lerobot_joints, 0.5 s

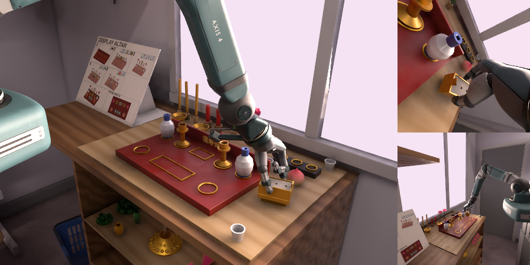R joints 41 57 101 -16 -33, 499 -387 58, -15 -31 -94, 97 -25 -7, 29, tips 15 17 124, 15 78 126, 6 44 70. Torso joints 828. Base. Camera -196 -553 509, 80 43 -42, 48 -88 1
{"j1.pos": 40.8, "j2.pos": 57.5, "j3.pos": 101.0, "j4.pos": -16.2, "j5.pos": -33.3, "grip.pos": 30, "thumb_x.pos": 15.2, "thumb_y.pos": 17.3, "thumb_z.pos": 124.2, "index_x.pos": 14.7, "index_y.pos": 78.4, "index_z.pos": 125.6, "middle_x.pos": 6.3, "middle_y.pos": 43.7, "middle_z.pos": 70.4, "t1.pos": 828.3, "forward.pos": 0.0, "left.pos": 0.0, "turn_left.pos": 0.0}

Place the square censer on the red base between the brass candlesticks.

{"j1.pos": 41.9, "j2.pos": 57.5, "j3.pos": 98.4, "j4.pos": -10.2, "j5.pos": -17.7, "grip.pos": 14, "thumb_x.pos": 15.2, "thumb_y.pos": 24.6, "thumb_z.pos": 123.4, "index_x.pos": 15.1, "index_y.pos": 73.2, "index_z.pos": 125.4, "middle_x.pos": 6.3, "middle_y.pos": 43.8, "middle_z.pos": 64.4, "t1.pos": 828.3, "forward.pos": 0.0, "left.pos": 0.0, "turn_left.pos": 0.0}
